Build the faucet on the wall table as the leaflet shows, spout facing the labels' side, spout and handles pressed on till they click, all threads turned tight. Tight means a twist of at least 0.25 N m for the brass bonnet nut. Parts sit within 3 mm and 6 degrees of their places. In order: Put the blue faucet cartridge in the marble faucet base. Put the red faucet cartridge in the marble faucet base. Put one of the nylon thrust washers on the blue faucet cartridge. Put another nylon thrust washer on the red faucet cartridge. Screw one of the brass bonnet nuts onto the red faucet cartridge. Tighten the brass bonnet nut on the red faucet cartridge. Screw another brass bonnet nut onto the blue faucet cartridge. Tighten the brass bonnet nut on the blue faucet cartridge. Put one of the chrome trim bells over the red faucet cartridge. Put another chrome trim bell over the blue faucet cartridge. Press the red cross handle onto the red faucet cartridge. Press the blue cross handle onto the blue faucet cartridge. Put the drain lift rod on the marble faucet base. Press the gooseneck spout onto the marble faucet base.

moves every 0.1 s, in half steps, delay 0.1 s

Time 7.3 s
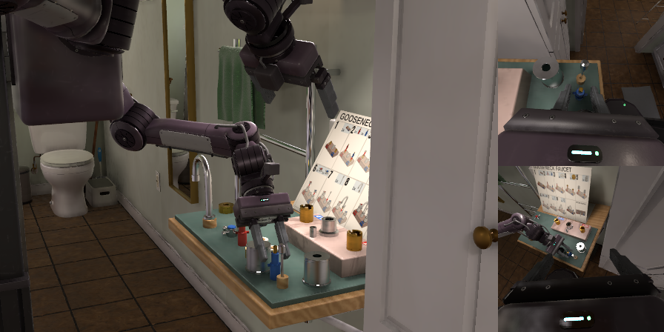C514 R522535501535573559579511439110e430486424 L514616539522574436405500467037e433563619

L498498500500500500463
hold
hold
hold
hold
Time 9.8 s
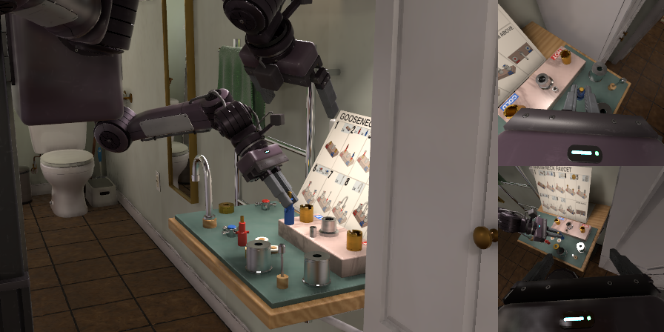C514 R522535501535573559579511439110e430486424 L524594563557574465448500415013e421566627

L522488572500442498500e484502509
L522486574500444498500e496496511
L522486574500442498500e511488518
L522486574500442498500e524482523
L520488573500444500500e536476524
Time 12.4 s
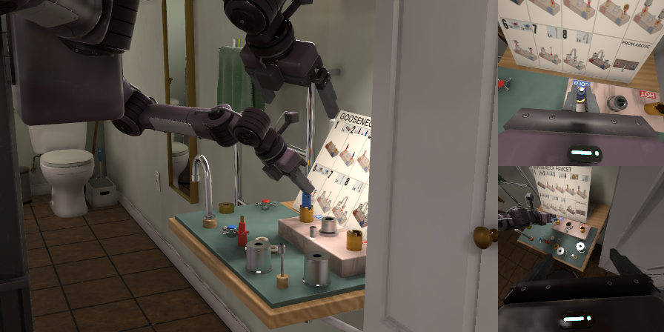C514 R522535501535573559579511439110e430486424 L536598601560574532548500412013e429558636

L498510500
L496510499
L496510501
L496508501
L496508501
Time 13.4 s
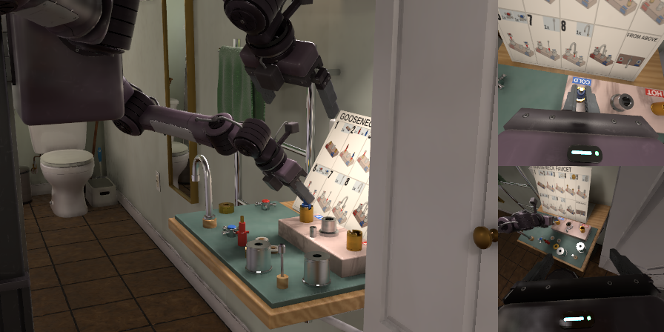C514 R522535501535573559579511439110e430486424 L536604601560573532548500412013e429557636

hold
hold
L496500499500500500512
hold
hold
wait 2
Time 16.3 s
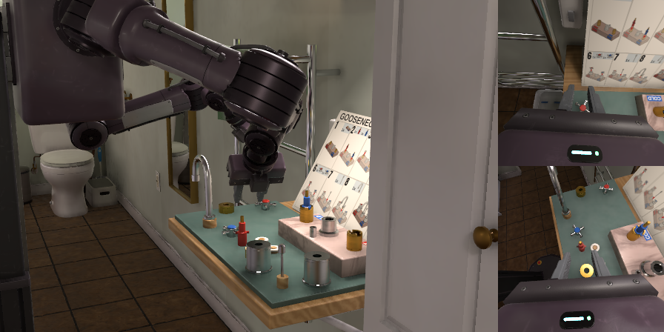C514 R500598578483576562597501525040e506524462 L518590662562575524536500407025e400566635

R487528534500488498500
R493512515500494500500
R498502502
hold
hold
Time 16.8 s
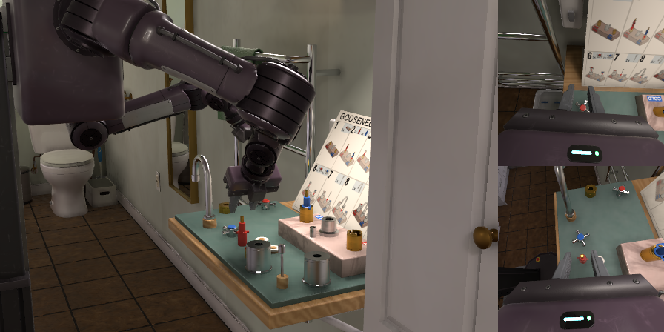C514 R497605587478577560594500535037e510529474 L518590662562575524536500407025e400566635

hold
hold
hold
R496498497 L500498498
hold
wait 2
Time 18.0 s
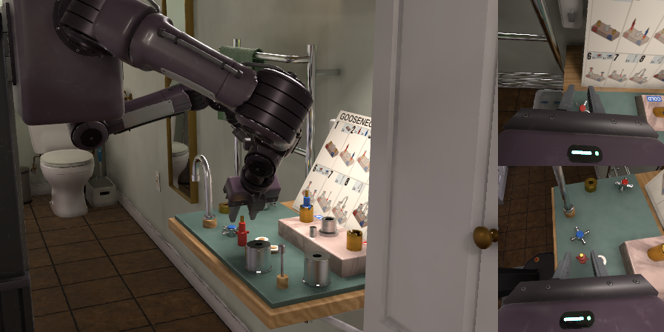C514 R497611588478577559594500535037e509532475 L519590662562575524536500407025e401566635

R497526504
R498514502
hold
hold
R498498498500500498463
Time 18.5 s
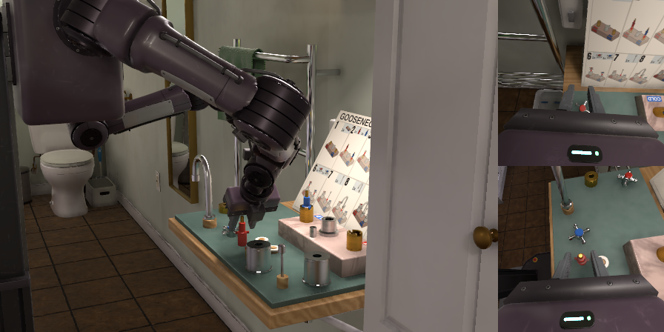C514 R496616589478577560594500535037e508534478 L519590662562575524536500407025e401566635

hold
hold
R498500500
hold
hold
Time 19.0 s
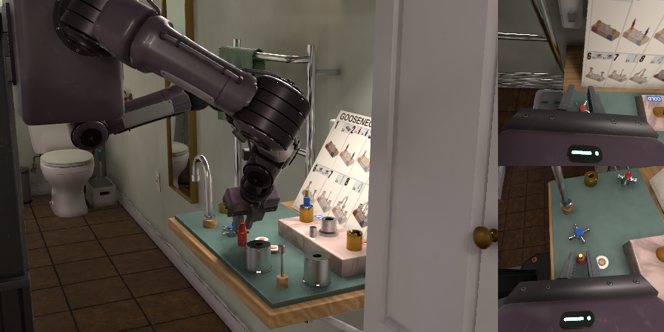C514 R497616589478577560594499535014e508534478 L519590662562575524536501407025e401566635

hold
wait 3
R498478498
R498454498
R503432496502502500500
R512422492502508500500
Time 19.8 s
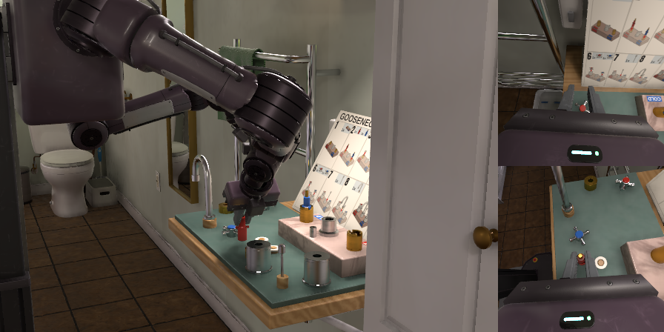C514 R497612589479577560594499534013e509532477 L519590662562575524536500407025e401566635

R537436479500522502500
R562460468500538502500
R576480458500548500500
R585488452500554500500
R588490451500556500500
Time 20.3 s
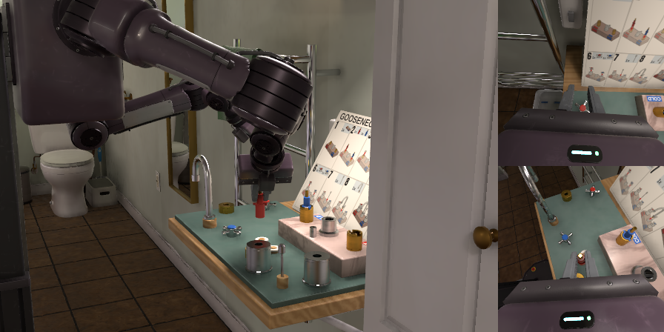C514 R509598583495577563600500508013e507526465 L519590662562575524536500407025e401566635

R588490451500556498500
R588490451500556498500
R588490451500556500500
R588490449500556500500
R584492448498554500500e502492498
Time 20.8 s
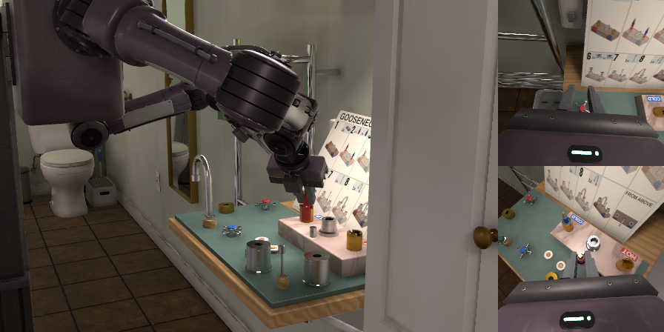C514 R534595569528577557590500455013e503523456 L519590662562575524536501407025e401566635

R577492450498552500500e505494503
R568492457500546500500e507498507 Le505502495
R547498469500532500500 L496500499
R526506483500518500500
R508504491
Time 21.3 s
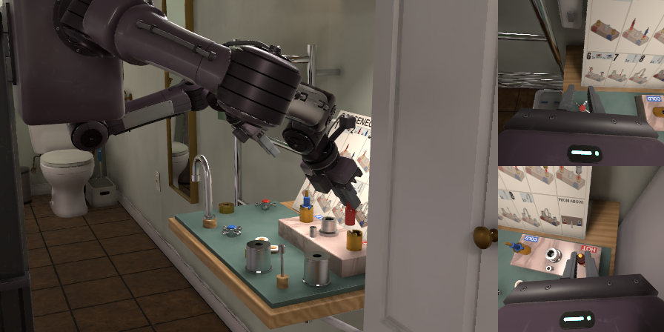C514 R555594556549577539562501421013e503522456 L519590662562575524536501407025e401566634

R500500498498502498500
R498498500
R498498500500500500500
L498498500
hold
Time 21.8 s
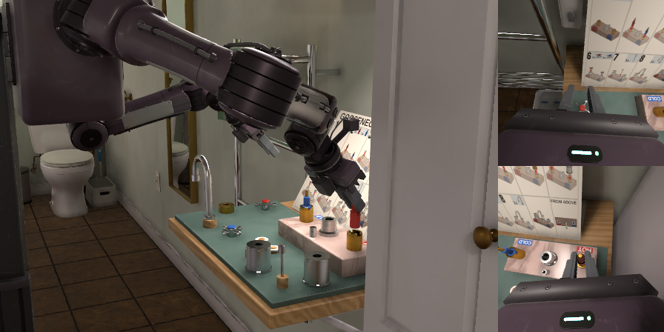C514 R556595556551577537559500419013e503523456 L519590662562575524536501407025e401566634

hold
R496502499
R496506499500500498500
R496508499
R498508498
R498510500
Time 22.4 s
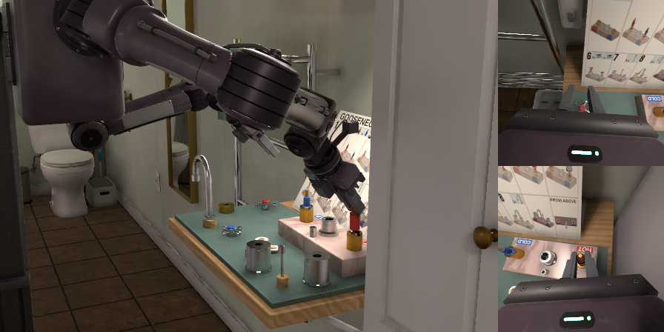C514 R556596556552577537559500419013e503523456 L519590662562575524536501407025e401566634

R496510499
R496508499
R498508500
R498508500
R498508500
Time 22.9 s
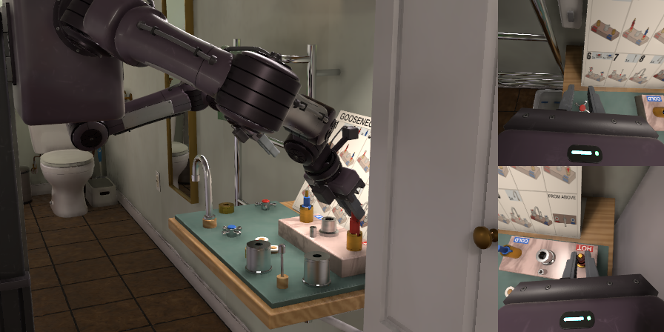C514 R556599555552577537559500419013e503524456 L519590662562575524536501407025e401566634

R498510500
R498510500
R498508500
R496508499
R496510499
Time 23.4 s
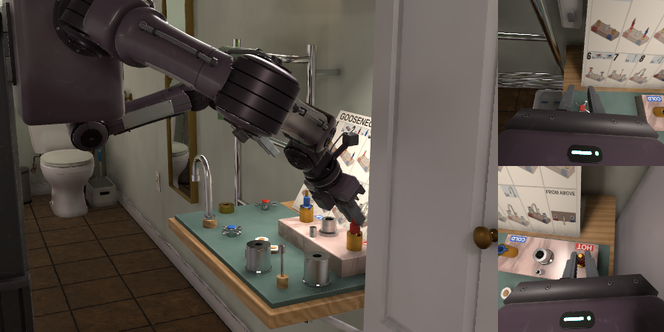C514 R556602555552577537559500419013e503525457 L519590662562575524536501407025e401566634

R498510500
R498508500
R498506500
R498504500
hold
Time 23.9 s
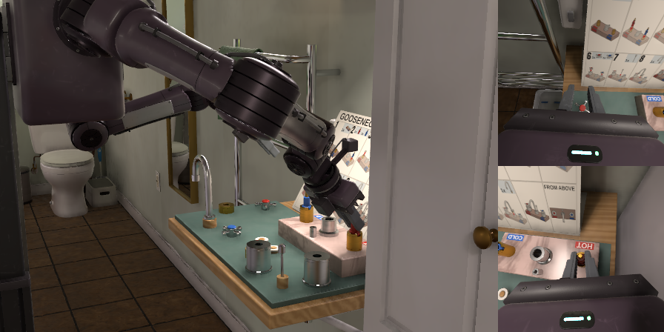C514 R556605555552577537559500419013e503526457 L519590662562575524536501407025e401566634

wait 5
R496496499
hold
hold
hold
R498498500500500500512
hold
hold
hold
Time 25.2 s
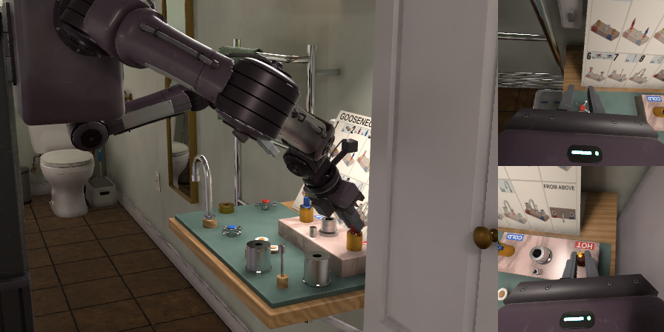C514 R556605555552577537559500419013e503526457 L519590662562575524536501407025e401566634

hold
hold
hold
hold
R498480500
R496456499
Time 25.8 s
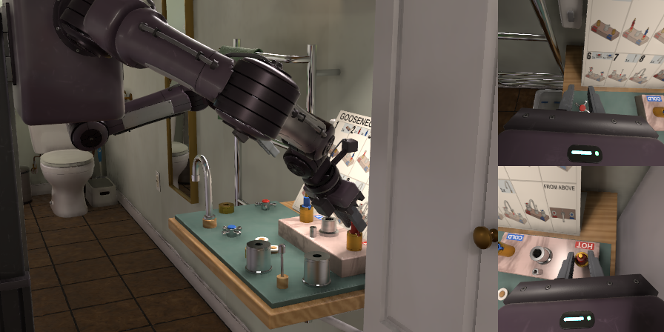C514 R556605556552577537559500419025e503526457 L519590662562575524536501407025e401566634

R496434501
R486430507500498500505
R462468527500490500500
R433516548500484500510
R419542559500482500500
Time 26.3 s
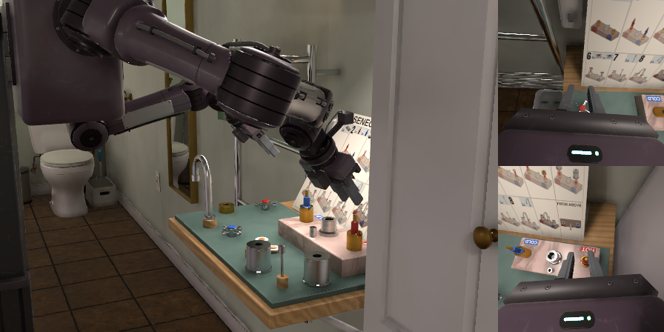C514 R552592558551577539561500421025e503523456 L519590662562575524536501407025e401566634

R416546560502482498515
R414546560502482498500
R413548558500480498505
R415548558500480500500e505532544
R417546559502482500504e506530548
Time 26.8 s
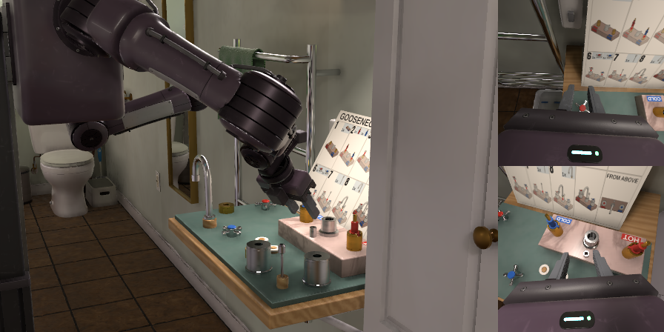C514 R529605575543576548575500433045e504532464 L519590662562575524536501407025e401566634

R424542554502482498500e503532547
R429538547502484498500
R448526534502488500500
R465516521500492500500
R482508509
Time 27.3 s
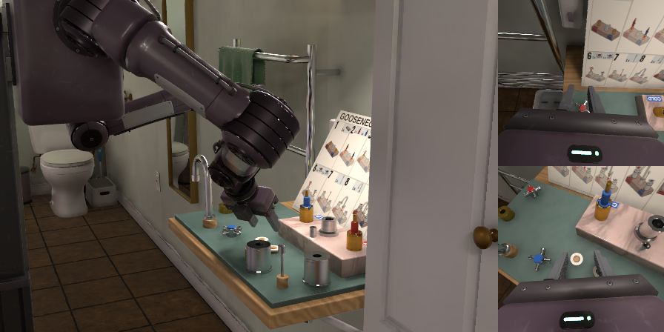C514 R510616589536576555584500446049e504540476 L519590662562575524536500407025e401566634

R494502501500500500503
hold
hold
hold
hold
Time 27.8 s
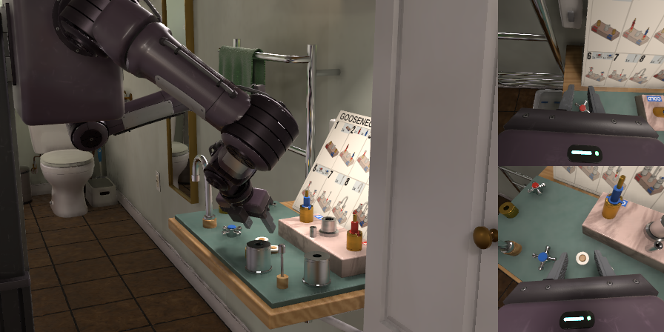C514 R508617590535576555585500447052e504541478 L519590662562575524536500407025e401566634

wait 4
R499500496
hold
hold
R498498500
R500500500
R502512502
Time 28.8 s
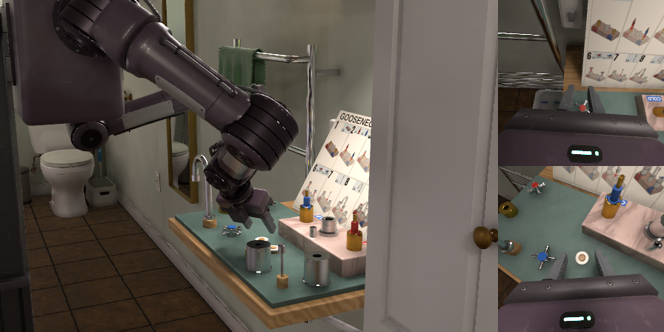C514 R508617590535576555585500447052e504541478 L519590662562575524536500407025e401566634

R503526505502498500500
R503530505
R503524505
R500512502500500498500
hold
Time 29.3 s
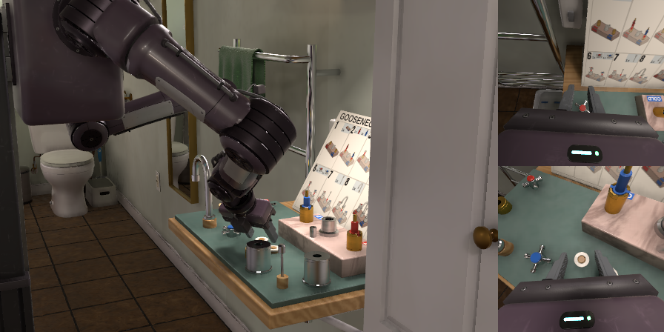C514 R509624592534575556585500447052e503543480 L519590662562575524536500407025e401566634

hold
R498498498500500500466
hold
R500500500
hold
hold
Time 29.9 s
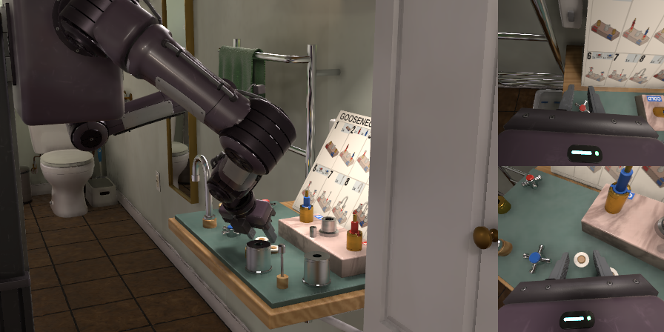C514 R509624592535575556585500447038e503543481 L519590662562575524536500407025e401566634

hold
hold
hold
R498480498
R498460498
R500436498
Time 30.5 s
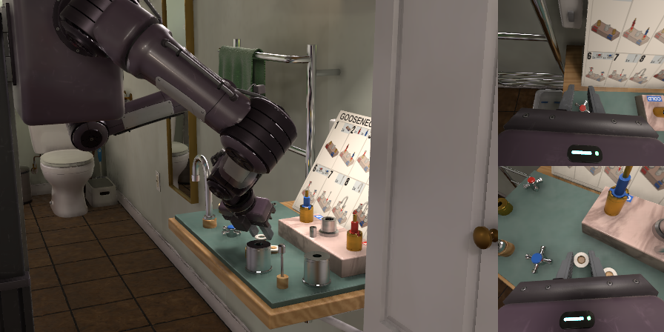C514 R509621592535575556585500447028e504543480 L519590662562575524536500407025e401566634

R506420501
R529416510
R553422519500502500500
R576432528
R587440534500502502500
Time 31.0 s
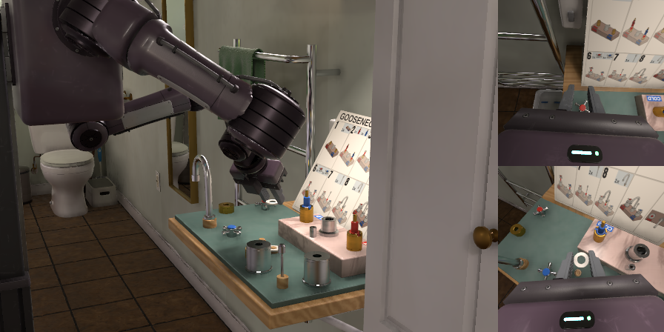C514 R518600595535575556585500447028e507537478 L519590662562575524536500407025e401566634

R581452533
R567466524500502500500
R540492512500502498500
R515514505
R502514498
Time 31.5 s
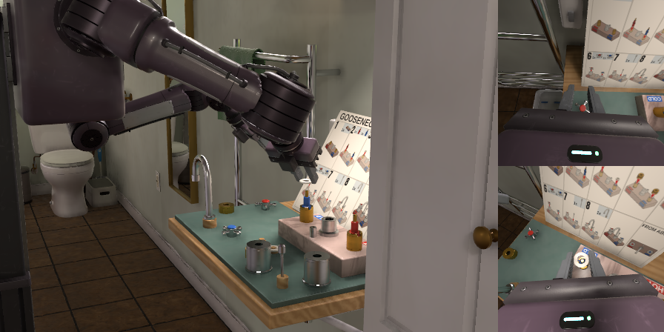C514 R536593602536575555584500445028e511533486 L519590662562575524536500407025e401566634

R498504498
hold
hold
hold
R498502498
R498506500
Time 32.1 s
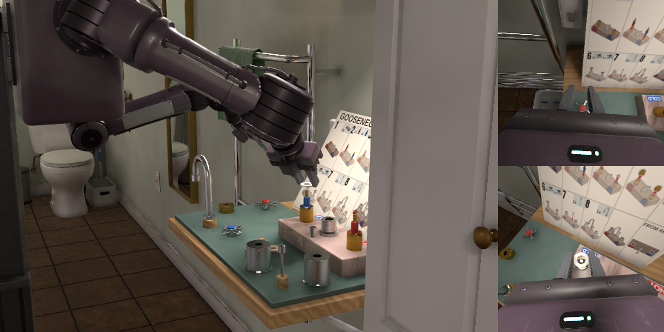C514 R536595602536575555584500445028e510534486 L519590662562575524536500407025e401566634

R496508499
R496510497
R498510498
R500508498
R498508498
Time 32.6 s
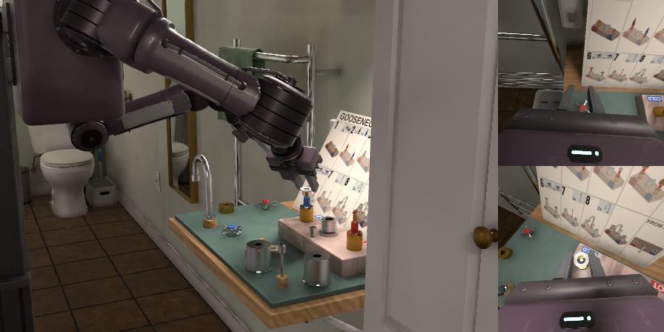C514 R536597602536575555584500445028e510535486 L519590662562575524536500407025e401566634

R498508500
R498508500
R498510498
R498510498
R498510498
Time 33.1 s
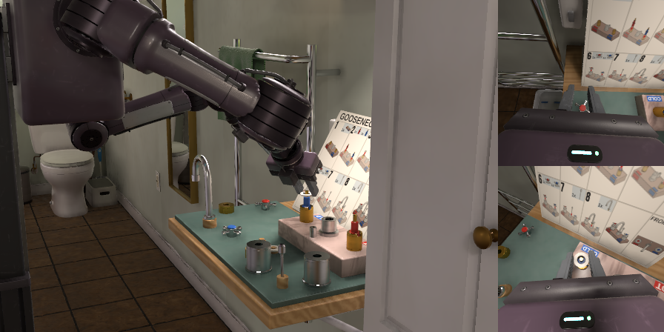C514 R536600602536575555584500445028e510536487 L519590662562575524536500407025e401566634

R498510498
R498508498
R498508498
R498510498
R498510498
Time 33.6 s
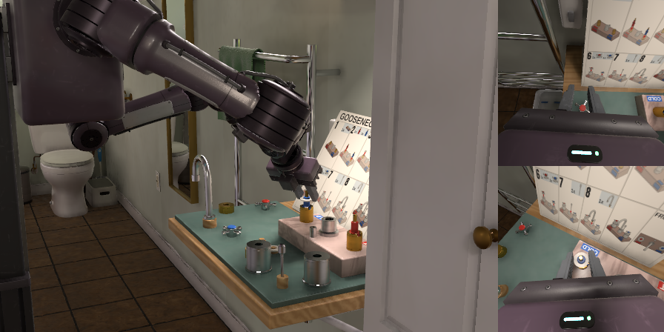C514 R536603602536575555584500445028e509536487 L519590662562575524536500407025e401566634

R498508498
R498508498
R498508498
hold
hold
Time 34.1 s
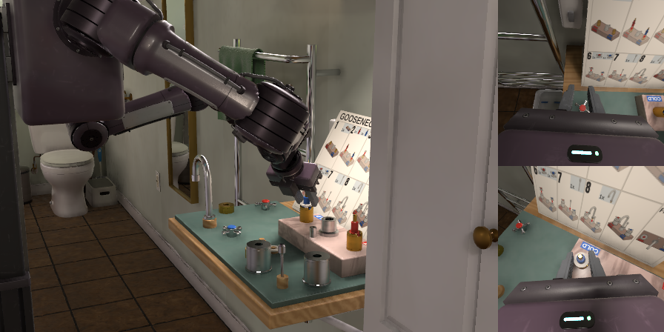C514 R536606602536575555584500445028e509537487 L519590662562575524536500407025e401566634

hold
R498500498500500500512
hold
hold
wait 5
R498478500
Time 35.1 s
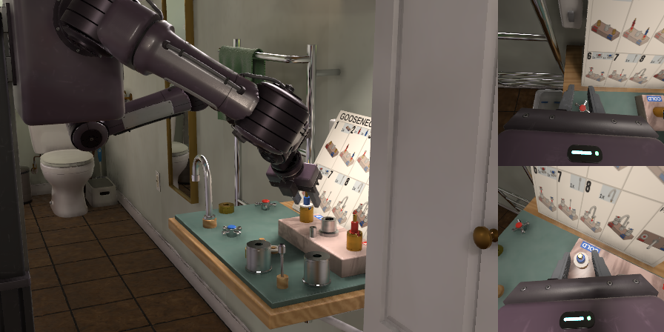C514 R536606602536575555584500445040e509537487 L519590662562575524536500407025e401566634

R498458498
R495446493500502500500
R487450483498508502504
R467494463497522504500
R451540441495536505507
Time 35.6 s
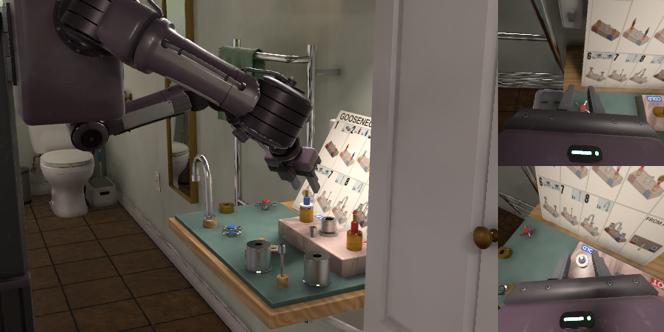C514 R534596600537576554582500443040e510535485 L519590662562575524536500407025e401566634

R441564429495540505500
R443564431495540505503
R446560434495538505500
R452552443495532503500
R464540458497524504500
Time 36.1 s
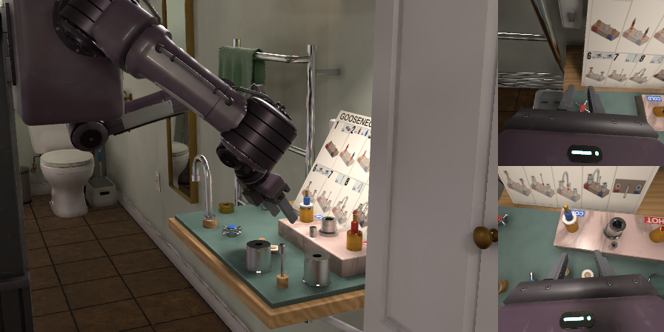C514 R520611583549580535557501418050e503543479 L519590662562575524536500407025e401566634

R475524472498516502500
R487512485498508500500
R495504495
hold
hold
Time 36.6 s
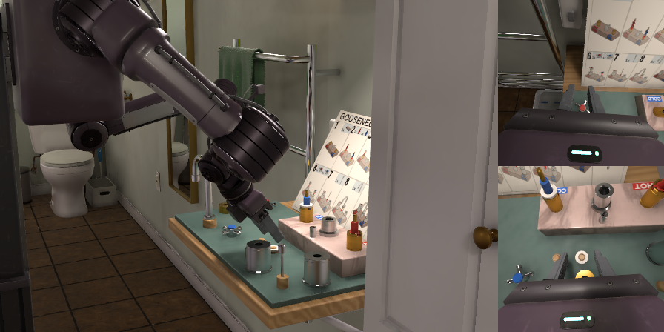C514 R514617576552581526545500411050e501546478 L519590662562575524536500407025e401566634

R502514498
R506528501
R506530501502502500500
R504524501
R502514500
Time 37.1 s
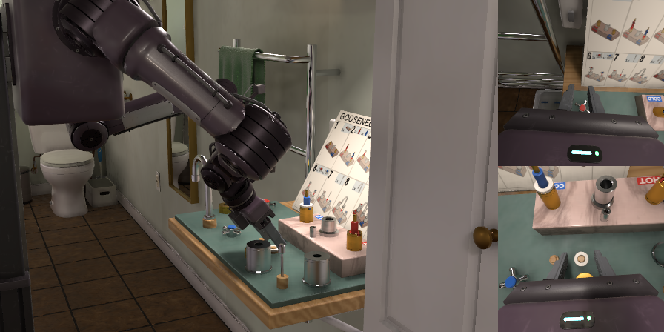C514 R516623577552581526545500411050e502545481 L519590662562575524536500407025e401566634

hold
hold
R498498498500500500467
hold
R498500498
hold
